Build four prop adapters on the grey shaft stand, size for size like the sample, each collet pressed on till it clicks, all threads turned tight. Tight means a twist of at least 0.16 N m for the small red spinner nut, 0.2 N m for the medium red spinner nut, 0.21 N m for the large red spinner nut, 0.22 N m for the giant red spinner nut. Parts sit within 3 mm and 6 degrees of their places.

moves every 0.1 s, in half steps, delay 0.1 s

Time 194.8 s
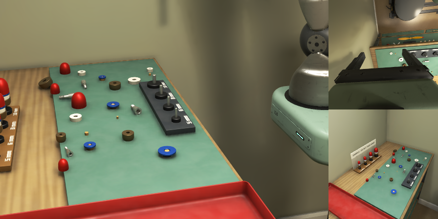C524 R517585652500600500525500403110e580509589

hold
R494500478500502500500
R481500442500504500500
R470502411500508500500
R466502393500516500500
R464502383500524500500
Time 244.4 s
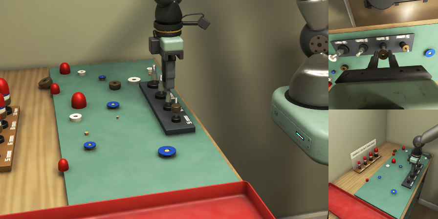C524 R504624553500600500524500403027e571510580

R500510500
R500510500
R500512500
R500510500
R500510500
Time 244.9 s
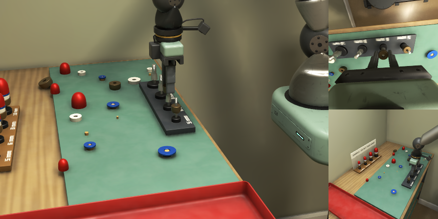C524 R505628553500600500524500403027e569511580

R500510500
R500512500
R500512500
R500510500
R500510500
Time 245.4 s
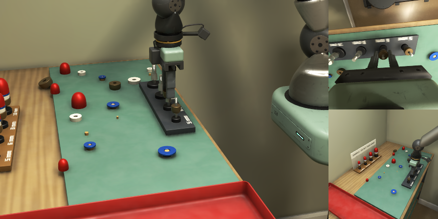C524 R505631553500600500525500403027e566512581

R500510500
R500506500
hold
hold
R500500500500500500511
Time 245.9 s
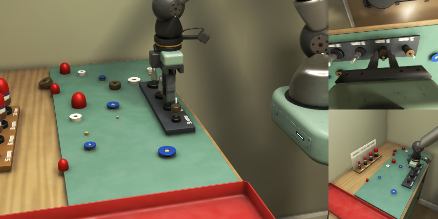C524 R505632553500600500524500403027e565513581

hold
hold
hold
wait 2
R500472500
R496444504
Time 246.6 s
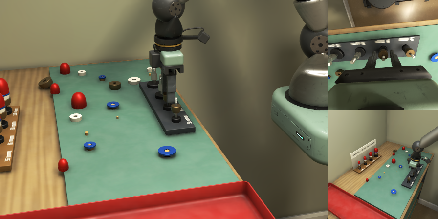C524 R504630553500600500525500403038e567512580

R478436526
R457448551500500498509
R439478571
R431506581500500500500
R428522585
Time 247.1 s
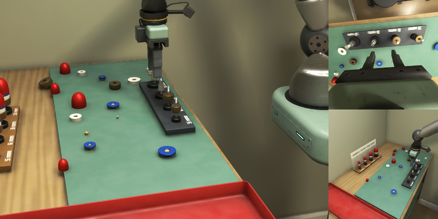C524 R492620568500600500525500403047e566513586

R428528585e443538553
R428534583
R431538581
R437540575
R443542567
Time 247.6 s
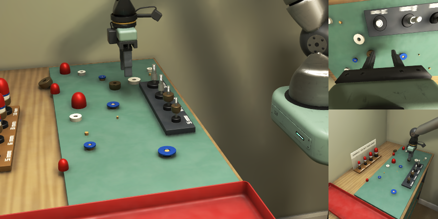C524 R472630591501600500525500403047e550525599

R459540547
R478534524
R490520508
hold
R500500500
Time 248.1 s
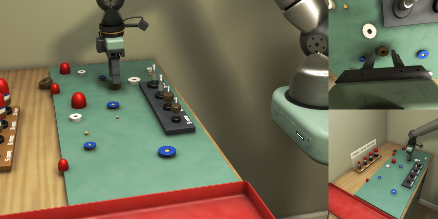C524 R466637598500600500525500403047e544532602

hold
R500502500
R500512500
R502522500
R500522500
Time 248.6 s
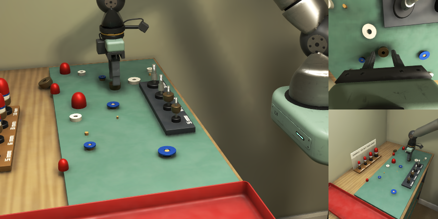C524 R466640598500600500525500403047e543533603

R500516500
R500510500
R500506500
R500504500
hold
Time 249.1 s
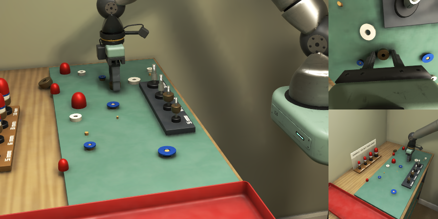C524 R466642598500600500525500403047e542534603

hold
R500500500500500500460
R500500500500500500460
R500500500500500500460
R500500500500500500490
R500500500500500500490
R500500500500500500490
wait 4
R508470494
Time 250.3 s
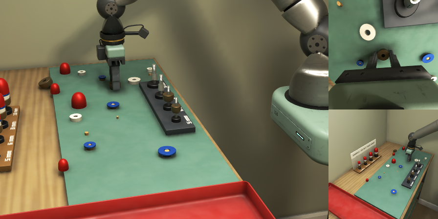C524 R466643598500600500525500403033e542534603

R520440484
R545428465
R567430447e569438471
R581438436
R587450434
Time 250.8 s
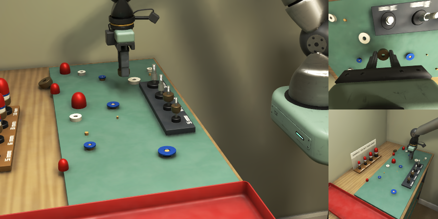C524 R478626589499600500525501403033e558519595

R587464432
R583476436
R561496453
R535514471
R516514488
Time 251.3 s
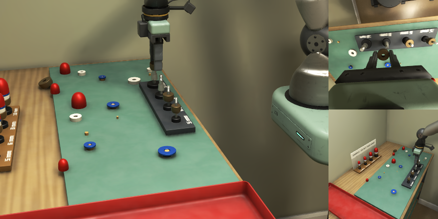C524 R499620573500600500525501403033e572510585

R504504496
hold
hold
R500500500
R500502500
R500506500
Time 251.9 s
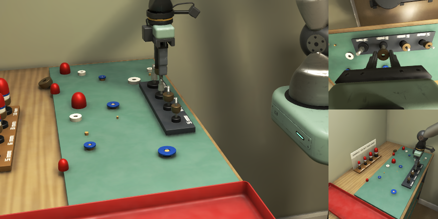C524 R500622572500600500525500403033e572511585

R500510500
R500510500
R500510500
R500510500
R500510500
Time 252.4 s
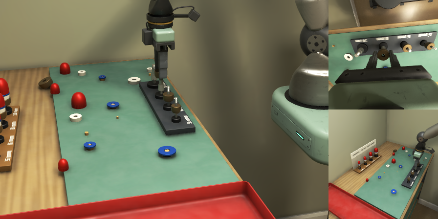C524 R500625572500600500525500403033e570511586

R500510500
R500512500
R500512500
R500510500
R500510500
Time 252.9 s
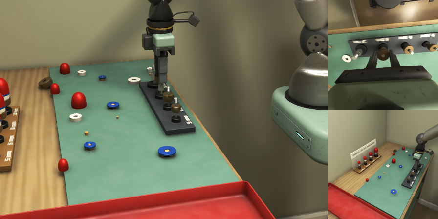C524 R500628572500600500525500403033e568512587

R500510500
R500510500
R500510500
R500510500
R500510500
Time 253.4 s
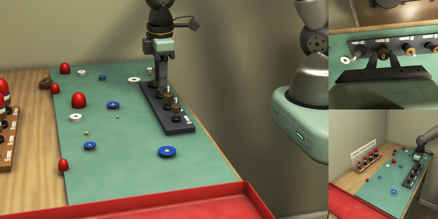C524 R500631572500600500525500403033e566513587

R500510500
R500506500
hold
hold
R500502500500500500511
hold
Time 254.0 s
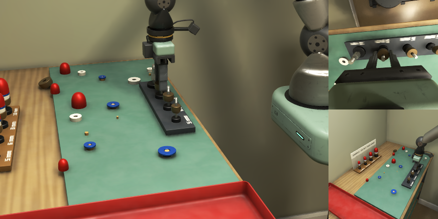C524 R500633572500600500525500403033e565514587

hold
hold
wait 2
R500468500
R494440502
R460444515498500504500
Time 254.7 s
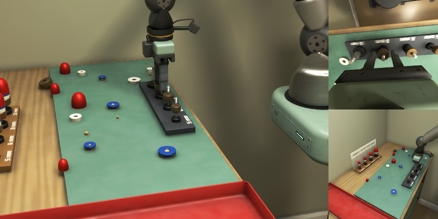C524 R499628572500600500524500403044e569512586

R423464531498500508510e478514526
R401486542498500510500
R395500544496498510500
R389510544496498512500
R389514546498500512500
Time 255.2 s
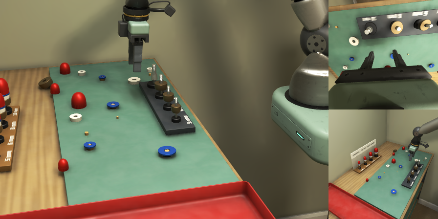C524 R476622582492600497525499403054e556520595

R391514544498500512500
R389516544498498512500
R391518544496498514500
R391520544496500514500
R389520546498500512500
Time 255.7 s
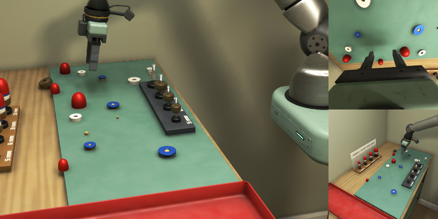C524 R445626594481598494526499403054e538537603

R391522542498498512500
R397526540498498512500
R407528538498500512500
R430532525498500510500
R458530515
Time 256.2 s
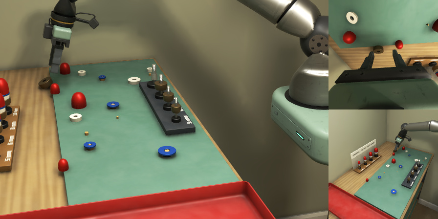C524 R418633605472596492527499404054e522562605

R480518506500500504500
hold
hold
hold
R498516498500502500500
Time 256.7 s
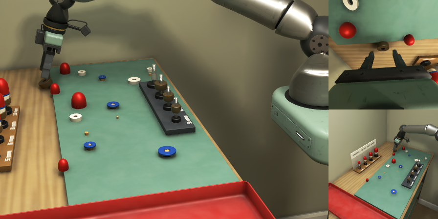C524 R414636607470595491527500404054e520565604

R498530498500504500500
R498532498500504500500e498514506
R500522500
R500514502
R500508500
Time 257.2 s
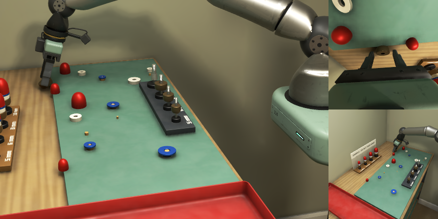C524 R414642607470595492524500403054e519568605

R500504500
hold
R500500500500500500460
R500500500500500500460
R500500500500500500460
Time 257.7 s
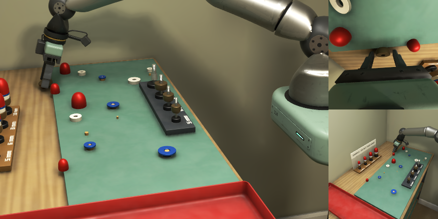C524 R414643607470595492524500403040e519568605

R500500500500500500490
R500500500500500500490
R500500500500500500490
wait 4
R508474498500498502500
R520448496500496502500
R550442491498490506500
R578454483496482512500
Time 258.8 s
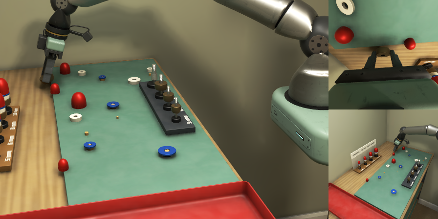C524 R417636606468595491527500404040e526557608

R600458482494478514500
R610464478494476514500
R612468476492476514500
R614468476490476514500e607444550
R614470476490474512500e609460554
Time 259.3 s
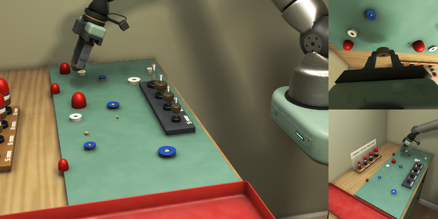C524 R445626600458588479546501411040e554533620

R616474476490474512500
R614476476488474514500
R614476476488474514500
R612480478488474512500
R604486478488476510500
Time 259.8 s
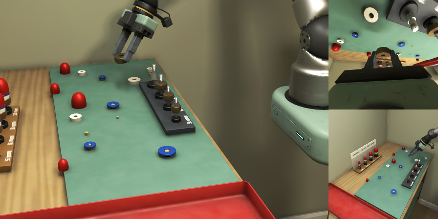C524 R477619594455580461566501425040e585529633

R580498485490482508500
R552512489492488506500
R526514494494492502500
hold
hold
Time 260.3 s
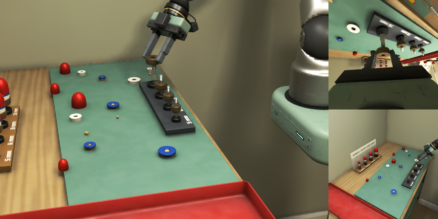C524 R493620591456574450575500434040e597534641

hold
R500500502
R500502502
R500506502
R500508500
R500510500
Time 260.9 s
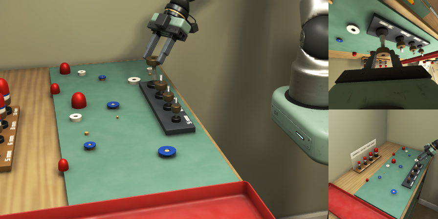C524 R493621591456575450575500434040e596535642

R500510500
R500510500
R502510500
R500510500
R500510500
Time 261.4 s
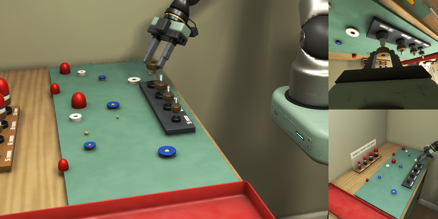C524 R493624591456575450575500434040e595536643

R500510500
R500514500
R498514498
R498512498
R498510500
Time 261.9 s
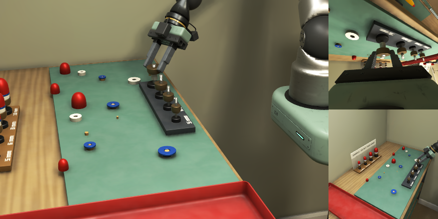C524 R494627591456575450575499434040e593537643

R498510500
R498512498
R498512498
R498512500
R498508500
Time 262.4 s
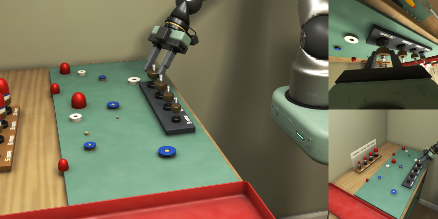C524 R494630591456575450575499434040e592539645

hold
hold
R498502500502500500511
hold
hold
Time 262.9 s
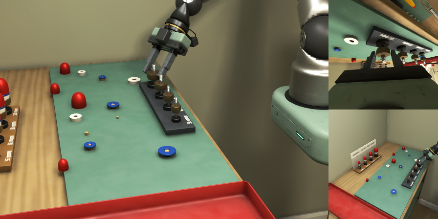C524 R493631591456575450575500434051e591539644

hold
hold
hold
R500472500
R500446504
R499448530510500490500
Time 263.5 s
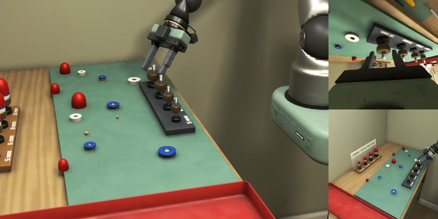C524 R493625591456575450575500434051e594536642

R495466560522500480482
R492494582531500471500
R492520598537500467500
R492534602539500465500
R494540600539500465500e426502475
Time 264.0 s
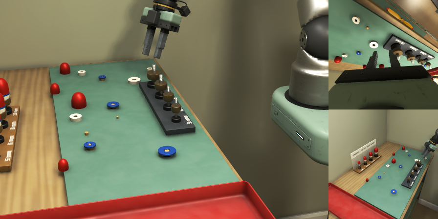C524 R492625614479595476575500434033e583526629

R494544592535500469500
R493546580532500473500
R495544554522500482500
R497538530514500490500
R500524514
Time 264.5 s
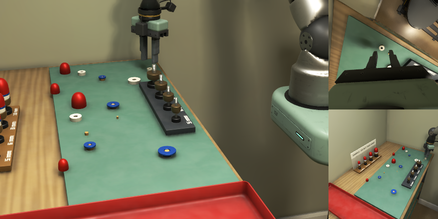C524 R490637632500600499575500434033e568531628

hold
hold
hold
R500514500
R502524500
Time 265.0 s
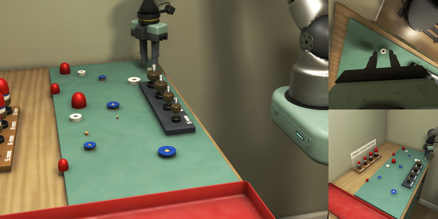C524 R490639633500600500575500434033e567532628

R500524500
R500516500
R500510500
R500506500
R500504500
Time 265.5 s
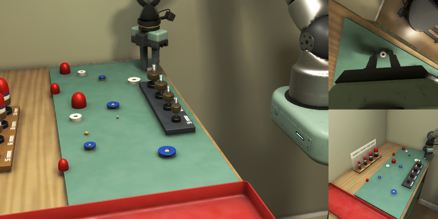C524 R490643633500600500575500434033e565533629

hold
hold
R500500500500500500467
hold
hold
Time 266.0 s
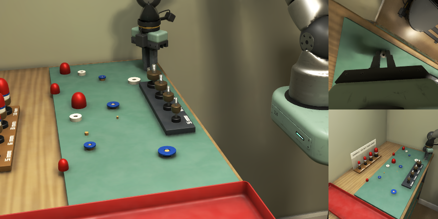C524 R490643633500600500575500434018e565534629

hold
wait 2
R500470496500502500500
R502440486
R509426462500506500500e527460465
R513426436500512500500e529452453
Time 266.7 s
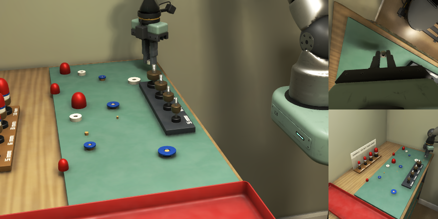C524 R491632628499600500573500432018e569528624

R516434414500516500500
R518450402500516498500
R520464394498518498500
R520474392498520500500
R520480390500520500500
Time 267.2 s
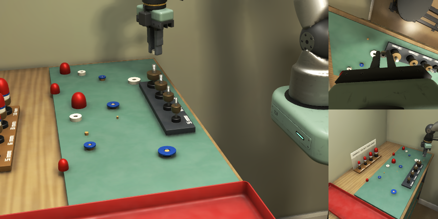C524 R496619601500600500561501420018e575515605

R520484390500520500500e511480446
R522490390498518500500
R522494390498518498500
R520498388500520498500
R520502388500520500500
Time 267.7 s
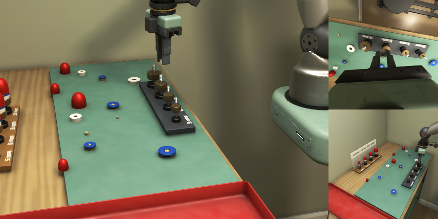C524 R502617570500600501544501410018e576510590

R520504388498520500500
R520508390498520500500e482500474
R520514396498518500500e474504480
R518518408500516500500e470508481
R511522434500512500500
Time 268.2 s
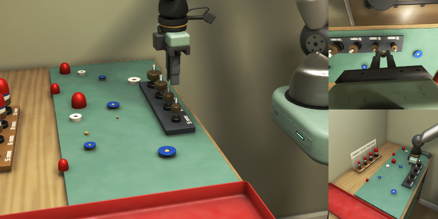C524 R508620540500600501527501404018e571511582

R505524462498506500500
R504516484
hold
R500500500
hold
hold
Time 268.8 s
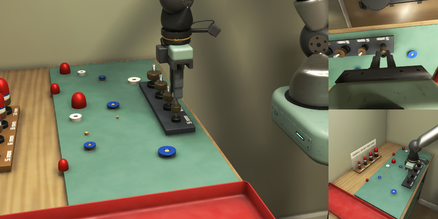C524 R509623535500600500525500403018e567512581

R498500500
R498502500
R498508500
R500510500
R500510500
R502514500
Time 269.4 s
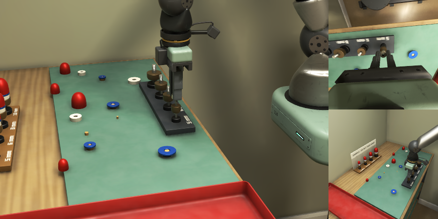C524 R509624535500600500525500403018e566513581

R500518500
R500520500
R500512500
R500510500
R500510500
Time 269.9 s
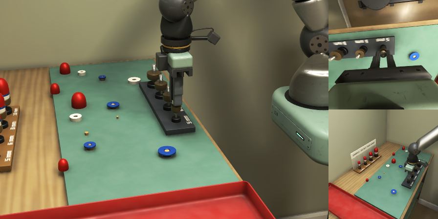C524 R509628535500600500525500403018e563514581

R500506500
hold
hold
R500502500500500500512
hold
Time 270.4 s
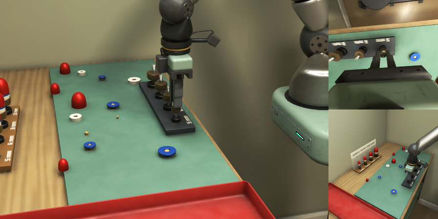C524 R509629535500600500525500403030e563514581

hold
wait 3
R494468504
R486442516500500500508
R463452551
R436476583e491508538
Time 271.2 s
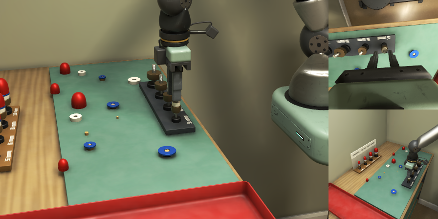C524 R507621538500600500525500403038e568512583

R424492597e473518549
R426502599e467524549
R426508597e463530549
R424512599e461534549
R424514599e459538547
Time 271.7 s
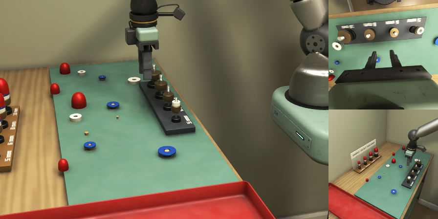C524 R486620565500600499525499403038e558520597

R424516597e457544547
R424518597e457548545
R424520597e455552543
R424520597e455556539
R426522597e453562535
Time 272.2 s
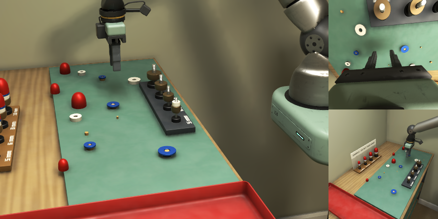C524 R464625593501600499525499403038e545534609

R426524595e451570533
R426526595e448576527
R428530591e448582519
R433530581e448584511
R451532559e460570505
